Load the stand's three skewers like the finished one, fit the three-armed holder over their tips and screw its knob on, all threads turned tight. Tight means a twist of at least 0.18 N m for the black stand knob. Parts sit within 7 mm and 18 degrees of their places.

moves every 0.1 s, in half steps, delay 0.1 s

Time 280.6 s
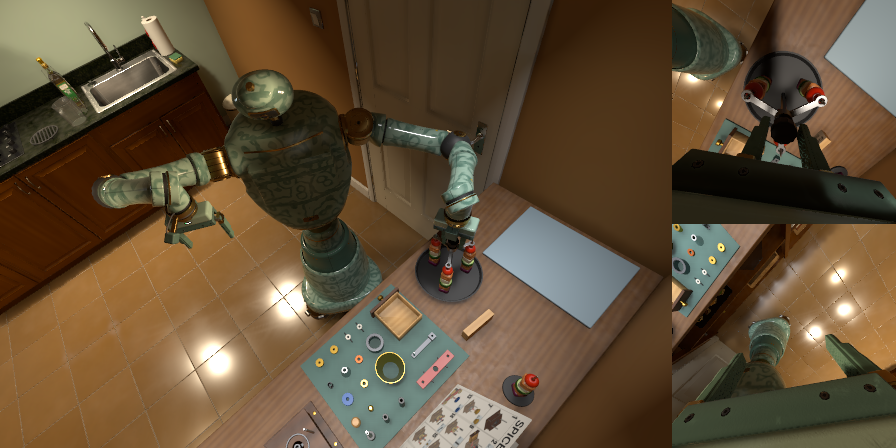C552 R376677377501600501402501482110e312645403 L543731387501600501588499452054e554696456

hold
L498488501
L498466501
L491450509
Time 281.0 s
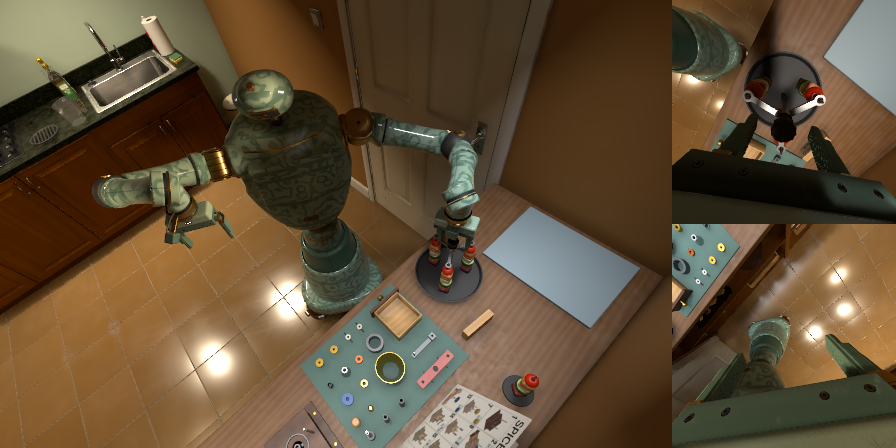C552 R376678377501600501402501482110e312645403 L543729387501600501587499451070e554695455

L478444518
L458454532e510460515
L438470545
L425484556
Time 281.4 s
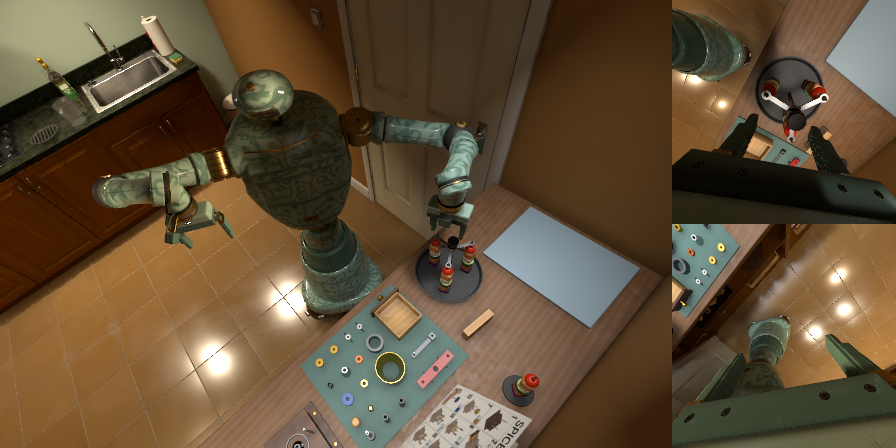C552 R376678377501600501402501482110e312645403 L539720390502600500587499451070e556688456

L420488559
L429490554503500501500
L443492542
L463496528
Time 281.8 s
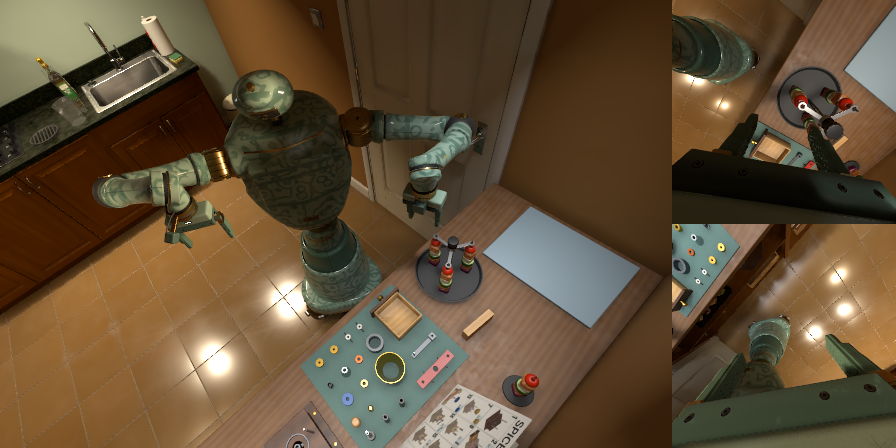C552 R376677377501600501402501482110e312645403 L522716402502600500587498451070e557684461

hold
hold
hold
hold
